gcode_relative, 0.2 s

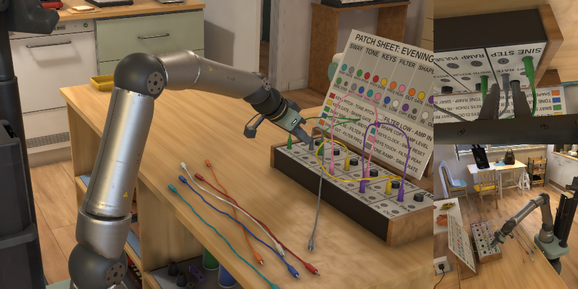R 657 148 100, 70 0 -71, 1 100 1, 18. Base. Camera -234 -982 677, 45 80 -39, 87 -49 0

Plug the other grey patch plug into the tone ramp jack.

G91 G1 X-31.5 Y-5.2 Z29.0 A-0.4 B0.1 C0.0 S17.6
